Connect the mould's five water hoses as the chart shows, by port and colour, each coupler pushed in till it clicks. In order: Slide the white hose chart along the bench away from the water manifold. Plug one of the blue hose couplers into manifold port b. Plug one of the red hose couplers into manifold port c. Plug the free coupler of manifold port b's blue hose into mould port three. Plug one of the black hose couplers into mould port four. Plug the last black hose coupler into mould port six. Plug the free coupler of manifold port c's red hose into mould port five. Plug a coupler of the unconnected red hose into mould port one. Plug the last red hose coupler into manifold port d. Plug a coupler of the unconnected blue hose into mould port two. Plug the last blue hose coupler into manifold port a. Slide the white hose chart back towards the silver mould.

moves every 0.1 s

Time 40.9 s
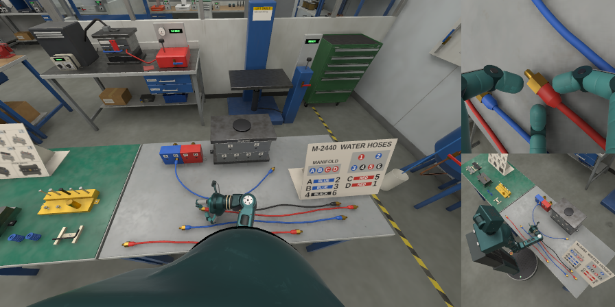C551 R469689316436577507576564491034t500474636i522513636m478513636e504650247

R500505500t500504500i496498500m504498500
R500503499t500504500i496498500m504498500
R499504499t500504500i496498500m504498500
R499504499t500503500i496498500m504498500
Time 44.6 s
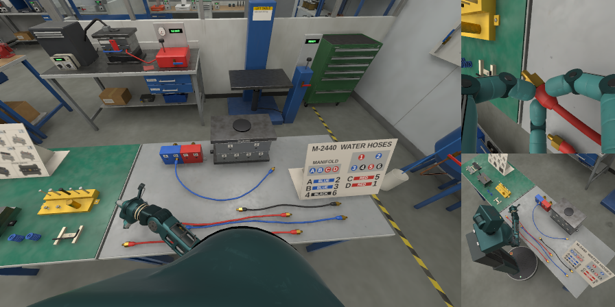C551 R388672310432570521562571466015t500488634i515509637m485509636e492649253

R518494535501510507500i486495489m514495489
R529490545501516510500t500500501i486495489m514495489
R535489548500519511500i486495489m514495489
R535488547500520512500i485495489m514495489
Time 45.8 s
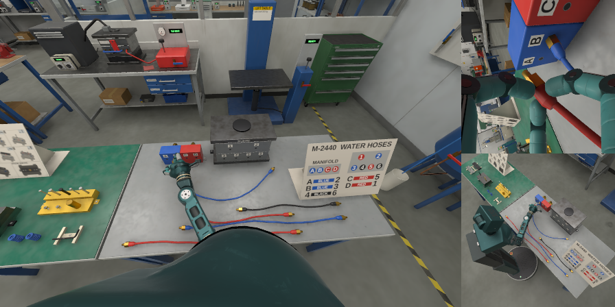C551 R431664368448548570483575436015t500487635i515509636m485509636e493648260

R520535521486515508500i485495488m515495489
R513533514488511506500i485495488m515495489
R507523509492507504500i485495488m515495489
R503512507496503502500i485495489m515495489
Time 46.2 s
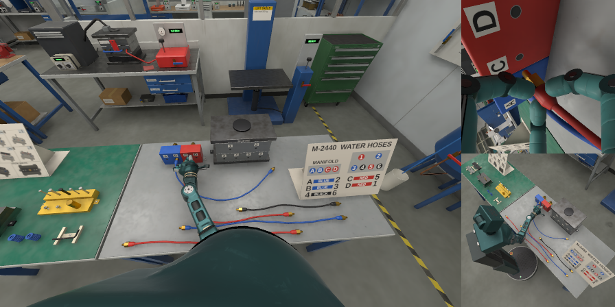C551 R438678375455556570464560429015t500487635i515509636m485509636e491646266

R501505504i485495489m515495489
Ri485495489m515495489
R500500499i485495489m515495489
Ri485495489m515495489
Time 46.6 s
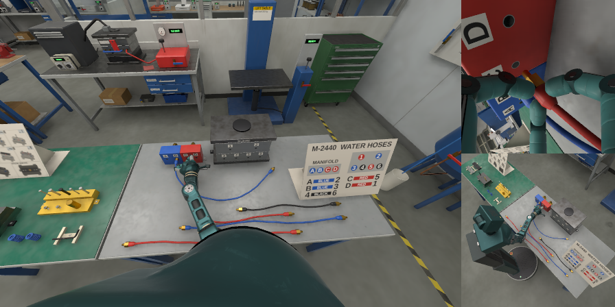C551 R438679376455556569464559428015t500487635i515509636m485509636e490646267

Ri485496488m515496489
Ri485496488m515496489
R501499502i485496488m515496489
R502497504i485496489m515496489
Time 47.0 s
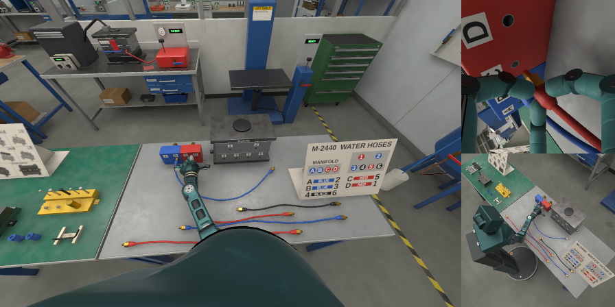C551 R438679376455556569464559428015t500487635i515509636m485509636e490646267

R502496505t500499501i485496489m515496489
R501498506i484496489m515496489
R500499506i484496489m515496489
R500500505i484496489m515496489
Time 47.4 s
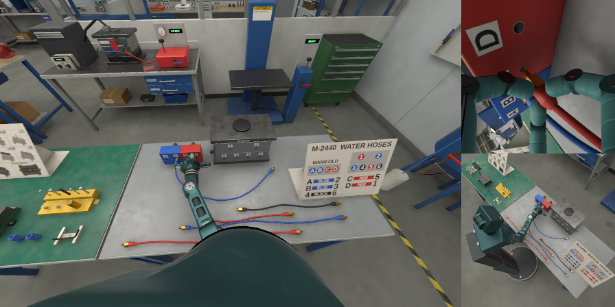C551 R438678378455556569464559428016t500486635i515509636m485509636e490645269

R500500505i484496488m515496489
R500500505i484496488m515496489
R500500504i484496488m515496489
Ri484496488m515496489
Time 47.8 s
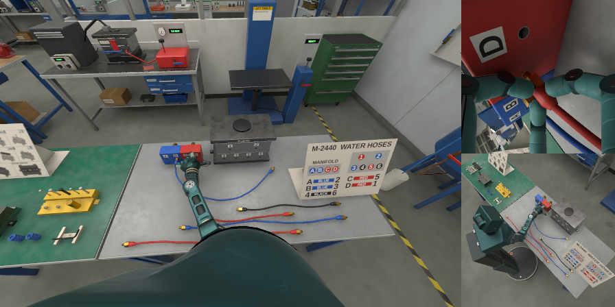C551 R438678381455556569464559428016t500486636i515509636m485509636e489645271

Ri484496488m515496489
Ri484496488m515496489
Ri484496489m515496489
R500500501501502500500t500501500i484496488m516496489
R499501501504504500500i484496488m516496489
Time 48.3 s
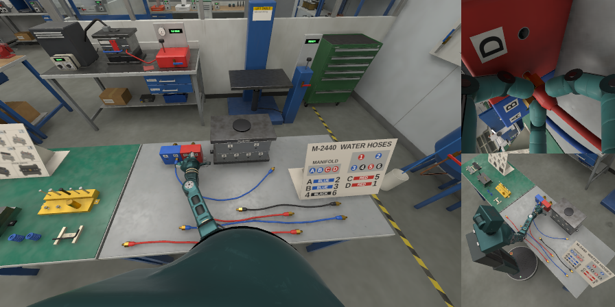C551 R438678381456555571462560430016t500486636i515509636m485509636e489645271

R499501502507505500500i484496488m516496489
R498500503508506500500i484496488m516496489
R498498506506504501500i484496488m516496489
R498498509503502501500i484496489m516496489
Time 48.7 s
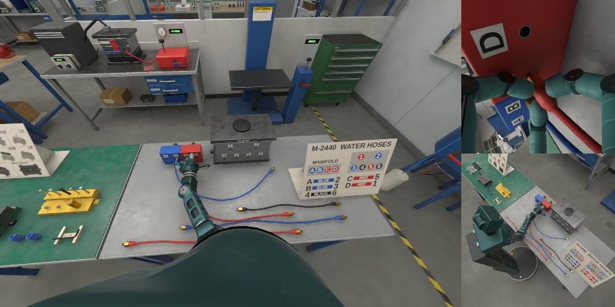C551 R438679382460549578458566437016t500486636i515509635m485509635e487644272

R499498512i484496489m516496489
R499499513t500505495i487493492m513493492
R499499514
R499499516
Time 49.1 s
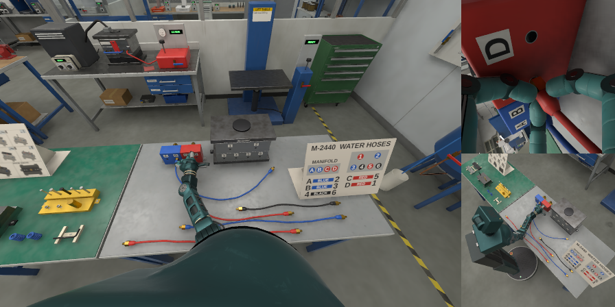C551 R438678385461548579458566438014t500490631i516509635m485509635e485643276

R498499517t500502500
R498499518t500501501
R498499519
hold
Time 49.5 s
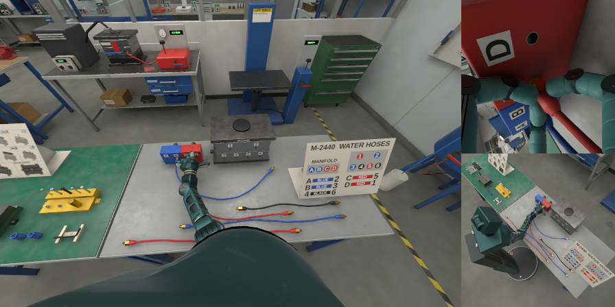C550 R438678387461548579458567439014t500491630i516509635m485509635e484642278

hold
R498499513
R498499508
R499499505
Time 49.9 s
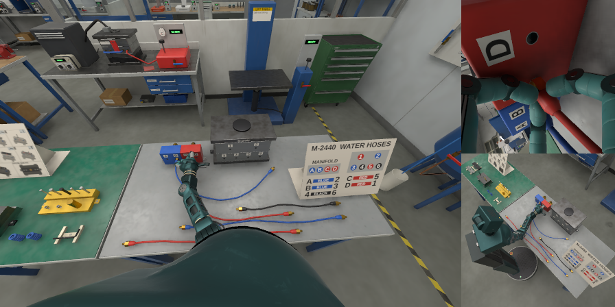C551 R438678385461548579457567439013t500491630i516509636m485509636e485643275

R500499503
R502498503
R503497504
R504497504
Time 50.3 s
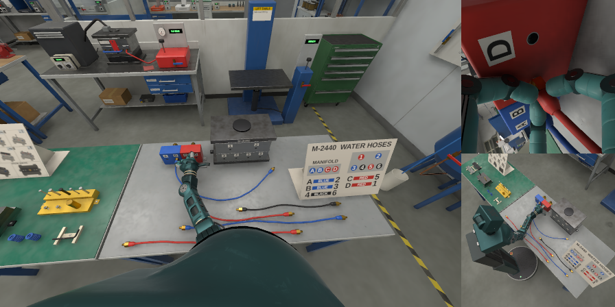C551 R438678384461548578458566438013t500491631i516509636m485509636e486643274

R503497504500500500500
R502498508
R502498511
R501498515
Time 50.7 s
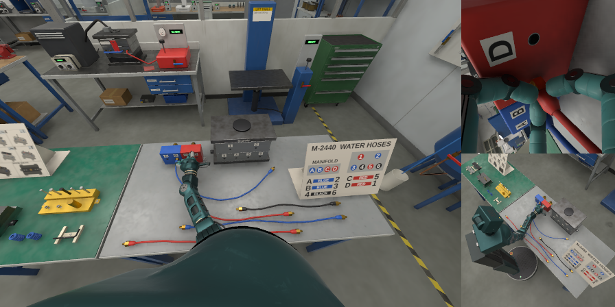C551 R438678385461548578458567438013t500491631i516509636m485509636e486643275

R501498518
R500498520
R500498522
hold
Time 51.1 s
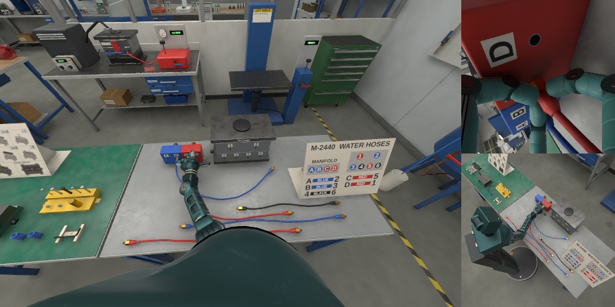C550 R438678387461548579458567439013t500492629i516509636m484509636e485643278

hold
R501498520
hold
R500498519
hold
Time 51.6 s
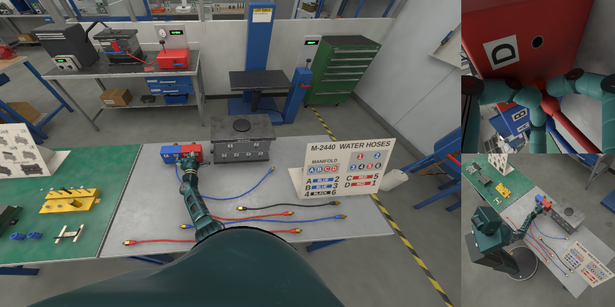C550 R439678387461547579458567439011t500495627i516509636m484509636e485642278

R500498518
R501498513
R501498508
R502498503
